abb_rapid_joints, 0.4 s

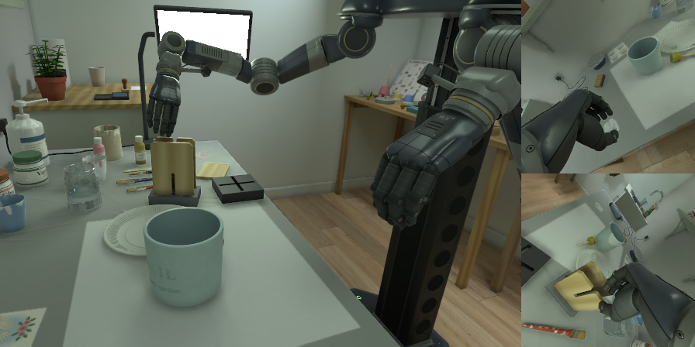R joints 37 67 -51 52 84 -87 -85, 617 -246 946, 21 1 -98, 7 100 2, 20, tips 15 29 124, 21 64 125, 4 64 125, -12 65 122, -28 67 109. L joints 88 39 -53 124 50 -101 0, 376 363 981, 0 0 -100, -100 0 0, 29, tips 15 -25 124, 21 -69 125, 4 -69 125, -12 -70 122, -28 -72 109. Torso joints 575. Base. Camera 719 692 1196, -35 -86 -37, -93 36 5
T_ROB_R: MoveAbsJ [37.0,67.4,-50.6,52.0,84.1,-86.8,-84.9], vmax, fine, tool0;
T_ROB_R: g_MoveTo 20.0;
T_ROB_R: Set_thumb [15.1,29.4,124.3];
T_ROB_R: Set_index [21.0,64.4,125.3];
T_ROB_R: Set_middle [4.1,64.4,125.1];
T_ROB_R: Set_ring [-12.4,64.8,121.8];
T_ROB_R: Set_little [-27.7,66.7,109.3];
T_ROB_L: MoveAbsJ [87.9,39.5,-53.2,124.0,50.3,-101.4,-0.2], vmax, fine, tool0;
T_ROB_L: g_MoveTo 29.3;
T_ROB_L: Set_thumb [15.2,-24.8,124.1];
T_ROB_L: Set_index [20.9,-69.3,125.2];
T_ROB_L: Set_middle [4.2,-69.0,124.9];
T_ROB_L: Set_ring [-12.4,-70.0,121.7];
T_ROB_L: Set_little [-27.6,-72.1,109.2];
Set_torso [575.1];
Set_base [0.0,0.0,0.0];

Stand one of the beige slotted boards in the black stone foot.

T_ROB_R: MoveAbsJ [36.8,64.2,-51.1,50.6,82.5,-84.5,-87.8], vmax, fine, tool0;
T_ROB_R: g_MoveTo 19.7;
T_ROB_R: Set_thumb [15.0,29.2,124.4];
T_ROB_R: Set_index [21.0,64.2,125.7];
T_ROB_R: Set_middle [4.1,63.9,125.5];
T_ROB_R: Set_little [-27.6,66.5,109.2];
T_ROB_L: g_MoveTo 29.7;
T_ROB_L: Set_thumb [15.3,-24.8,124.1];
T_ROB_L: Set_index [20.9,-69.5,125.2];
T_ROB_L: Set_middle [4.1,-68.7,125.1];
T_ROB_L: Set_ring [-12.5,-69.9,121.7];
T_ROB_L: Set_little [-27.5,-72.0,109.2];
Set_base [-0.2,0.1,0.0];
